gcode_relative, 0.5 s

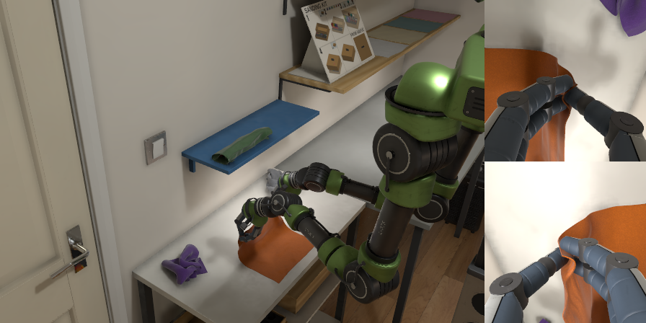R 607 -94 105, 36 -2 -93, -93 3 -36, 0, tips 0 -4 145, 12 4 147, -12 7 147. L 595 114 105, 36 3 -93, 93 8 36, 0, tips 0 7 146, 12 -1 147, -12 -3 148. Camera -189 1071 1093, 55 -67 -50, -76 -64 1

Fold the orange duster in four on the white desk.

T1 G91 G1 X24.5 Y1.6 Z-24.1 A-0.3 B-1.6 C0.4 S0.0
T2 G91 G1 X24.5 Y1.6 Z-24.4 A0.1 B-1.8 C0.1 S0.2
